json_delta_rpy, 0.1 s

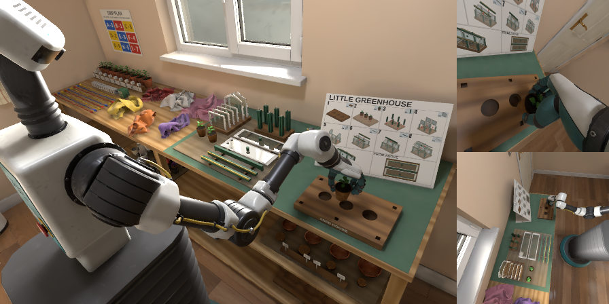R 593 -365 888, -1 0 -100, 69 -73 0, 43, tips 15 15 124, 21 73 125, 4 74 125, -12 67 122, -28 69 109. Base. Camera -115 -582 1555, 58 58 -58, 63 -76 -13

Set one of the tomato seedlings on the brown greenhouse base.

{"arm": {"position": {"x": 4.2, "y": -15.1, "z": -7.9}, "rotation": {"roll": -0.5, "pitch": 0.1, "yaw": 2.6}, "grip": 0.29}}
